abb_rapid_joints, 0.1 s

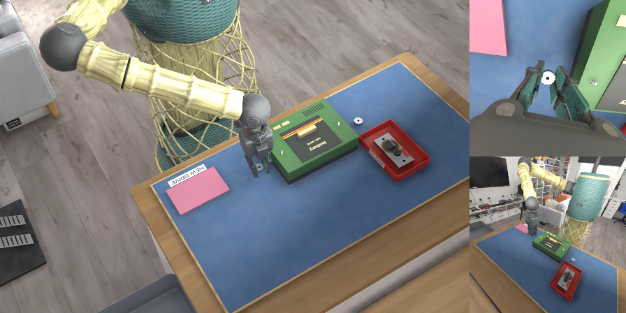R joints 114 38 53 101 -74 -66 -115, 758 -179 82, -1 0 -100, 19 98 0, 21. Torso joints 677. Camera 1656 -652 1429, -56 25 -79, 51 85 -9
MoveAbsJ [114.0,37.8,53.1,101.4,-74.1,-66.1,-115.3], vmax, fine, tool0;
g_MoveTo 21.2;
Set_torso [677.1];

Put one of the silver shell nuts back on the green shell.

MoveAbsJ [115.9,38.1,57.0,101.4,-72.1,-71.1,-138.5], vmax, fine, tool0;
g_MoveTo 14.8;
Set_torso [675.6];
